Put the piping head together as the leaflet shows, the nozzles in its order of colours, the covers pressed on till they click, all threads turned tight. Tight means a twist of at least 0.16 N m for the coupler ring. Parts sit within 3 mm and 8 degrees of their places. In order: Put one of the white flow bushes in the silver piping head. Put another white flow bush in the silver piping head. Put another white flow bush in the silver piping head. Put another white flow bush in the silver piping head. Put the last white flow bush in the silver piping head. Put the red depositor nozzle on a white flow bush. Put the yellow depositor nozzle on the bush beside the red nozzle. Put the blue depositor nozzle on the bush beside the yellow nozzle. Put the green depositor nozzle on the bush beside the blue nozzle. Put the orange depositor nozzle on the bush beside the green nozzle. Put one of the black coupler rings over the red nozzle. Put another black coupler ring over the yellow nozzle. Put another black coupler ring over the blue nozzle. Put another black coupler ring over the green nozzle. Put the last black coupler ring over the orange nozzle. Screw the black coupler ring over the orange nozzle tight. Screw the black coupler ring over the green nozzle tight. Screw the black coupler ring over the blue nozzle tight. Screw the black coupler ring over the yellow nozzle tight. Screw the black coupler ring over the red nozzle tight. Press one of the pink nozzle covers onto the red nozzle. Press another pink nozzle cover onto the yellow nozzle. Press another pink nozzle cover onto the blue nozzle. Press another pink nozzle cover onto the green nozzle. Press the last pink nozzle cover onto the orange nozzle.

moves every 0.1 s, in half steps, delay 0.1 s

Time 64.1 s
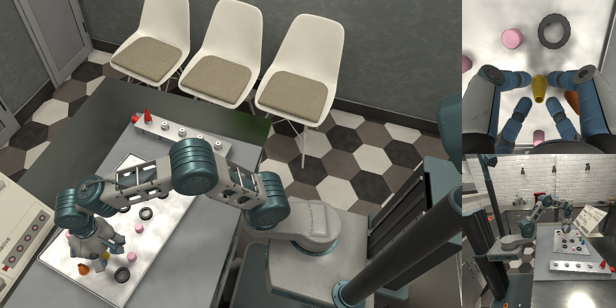C553 R421735342500600500404500471037t500472657i528500657m500528657r472500657e487646355

Rt500504500i495500500m500495500r504500500
Rt500504500i495500500m500495500r504500500
R500500500t500504500i495500500m500495500r504500500
Rt500504500i495500500m500495500r504500500
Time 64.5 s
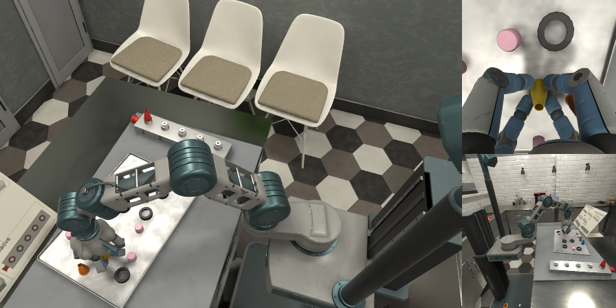C553 R421739342500600500404500471026t500477657i522500657m500522657r477500657e487646355

Rt500499500i499500500m500500499r505500500
Rt500502499i495500498m500495498r504500498
R500496500t500506497i491500495m500490495r508500495
R500472500i490500495
R502444503r508500496
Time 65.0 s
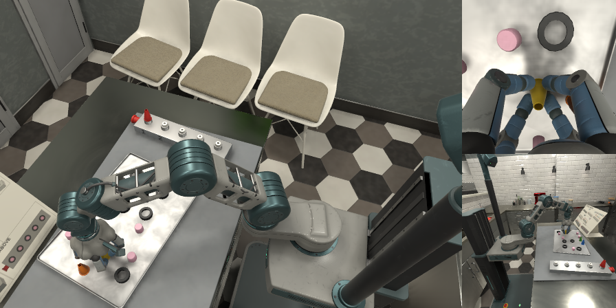C553 R421738342500600500404500471020t500480657i519500658m500519657r480500657e487646355

R505418518m500492496
R508404534m500491496
R517414566t500506497i489500495m500490495r509500496
R524436594499498498500t500507497i488500494m500489495r511500495
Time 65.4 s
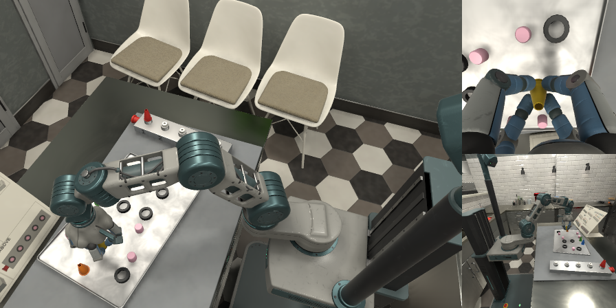C553 R422722346499600500404499471019t500480657i519500657m500519657r480500657e492641358

R529462615m500488494
R531482623501498497500
R531494623502498499500i488500494
R532498624500498500500t500507497
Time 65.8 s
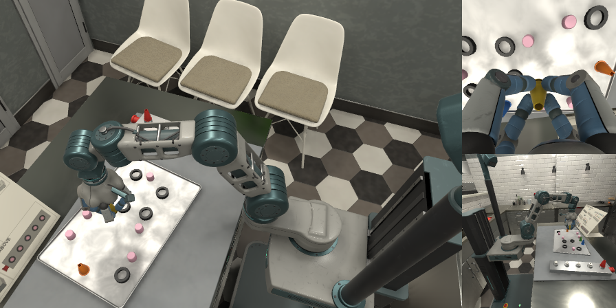C553 R427713366500600500405500470019t500481657i518500657m500518657r480500657e499636370

R533500626500496500500
R532500624
R532500624502498499500
R534500623502498499500
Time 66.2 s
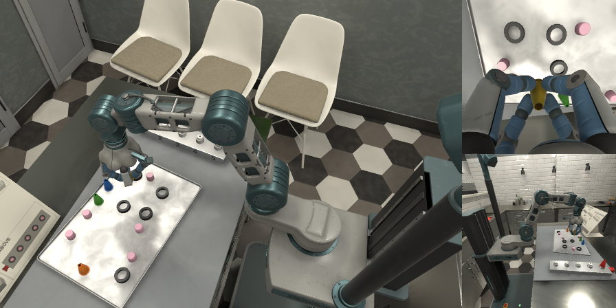C553 R435712396500600500405499468019t500481657i518500657m500518657r480500657e505635383

R532500624500498500500
R532500624500498500500
R532500624
R532500624502498499500
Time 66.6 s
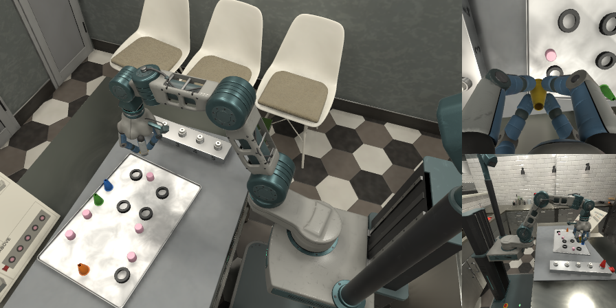C553 R442713423500600500406500466019t500481657i518500657m500518657r480500657e508636396

R532504624502496499500
R532510620
R527520604
R522530582501498502500
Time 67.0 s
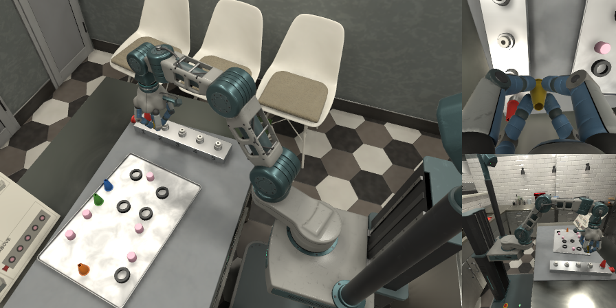C553 R449713450501600500407501464019t500481657i518500657m500518657r480500657e508641410

R511542547
R505546518
R501530502
hold
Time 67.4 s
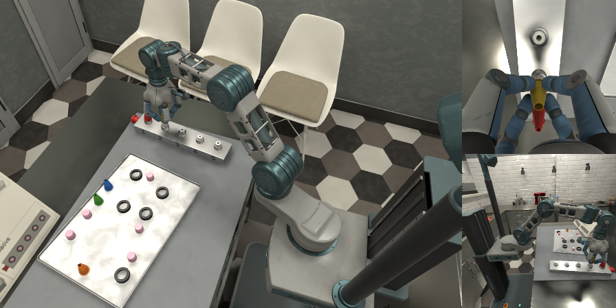C553 R452721462500600500407500463019t500481657i518500657m500518657r480500657e507645417

hold
hold
hold
hold
R500502500
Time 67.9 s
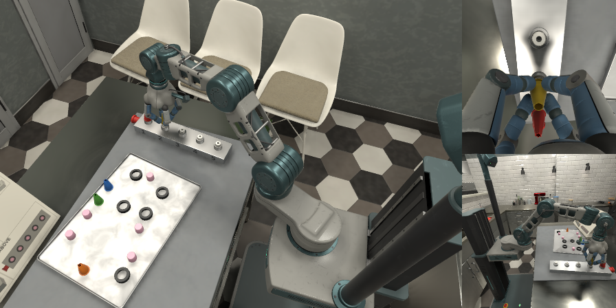C553 R452723462500600500407500463019t500481657i518500657m500518657r480500657e507645417

R497506499
R497510499
R499510498
R500510500
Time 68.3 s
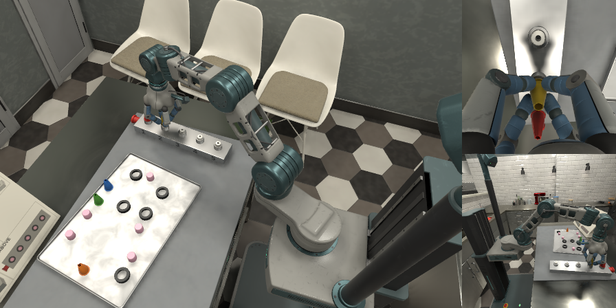C553 R452725462500600500407500463019t500481657i518500657m500518657r480500657e507646417

R500510500
R500510500
R500510500
hold
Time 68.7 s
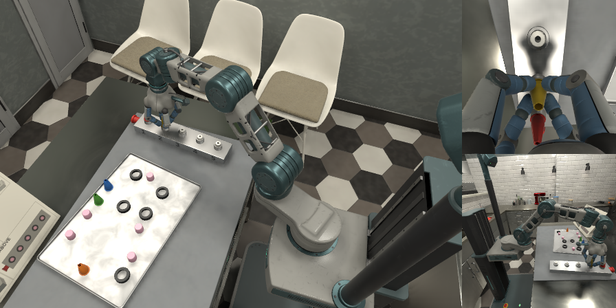C553 R452727462500600500407500463019t500481657i518500657m500518657r480500657e507646418

hold
R500502500
hold
hold
